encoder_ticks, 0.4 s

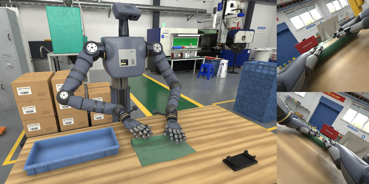R joints 30 37 -84 106 -40 -54 101, 485 -52 797, 50 23 -84, 83 15 54, 30, tips 56 103 75, 27 144 97, 5 153 102, -18 145 97, -40 123 85. L joints 16 29 -47 90 -14 -17 56, 562 71 785, 45 -33 -83, -78 30 -54, 29, tips 55 -104 75, 27 -143 96, 4 -153 102, -17 -144 98, -40 -123 85. Torso joints 732. Base. Camera 1129 -337 1310, -87 36 -33, 38 93 0
2395,2468,1097,3251,1595,1438,3195,30,56,103,75,27,144,97,5,153,102,-18,145,97,-40,123,85,2231,2377,1508,3076,1887,1858,2691,29,55,-104,75,27,-143,96,4,-153,102,-17,-144,98,-40,-123,85,732,0,0,2048

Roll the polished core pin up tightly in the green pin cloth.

2371,2461,1090,3227,1553,1441,3224,30,57,104,75,26,143,97,5,153,103,-18,145,97,-40,123,85,2170,2418,1521,3190,1870,1800,2692,30,53,-102,78,27,-144,96,4,-153,102,-17,-145,98,-40,-123,85,732,0,0,2048
